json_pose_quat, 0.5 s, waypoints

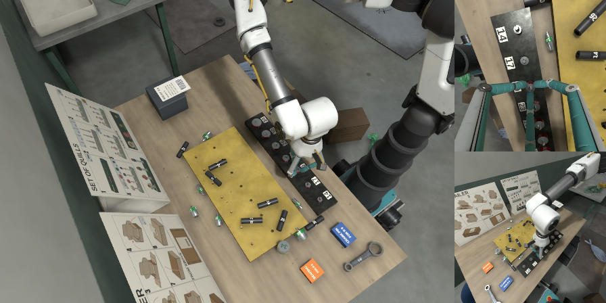R 355 -128 42, 0 -1 -100, 71 -71 1, 15, tips 0 -14 198, 12 7 199, -11 7 199. Base. Camera 765 130 946, -25 -43 -87, -82 57 -4
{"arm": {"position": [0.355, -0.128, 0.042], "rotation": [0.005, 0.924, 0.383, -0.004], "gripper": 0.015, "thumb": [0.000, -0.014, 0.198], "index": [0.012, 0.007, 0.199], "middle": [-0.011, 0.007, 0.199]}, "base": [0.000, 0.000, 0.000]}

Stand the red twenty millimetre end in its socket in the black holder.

{"arm": {"position": [0.356, -0.129, 0.033], "rotation": [0.005, 0.924, 0.382, -0.004], "gripper": 0.001, "thumb": [0.000, -0.005, 0.195], "index": [-0.001, 0.000, 0.194], "middle": [0.003, -0.001, 0.194]}}
